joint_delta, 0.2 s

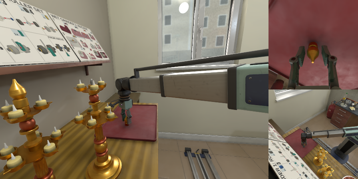R joints 41 83 178 178 0 -84 89, 662 -528 39, -1 0 -100, 77 -64 -1, 43. Torso joints 694. Camera 474 121 403, 19 -95 -25, -98 -18 -6

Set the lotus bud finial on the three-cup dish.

R500500500500500500500476
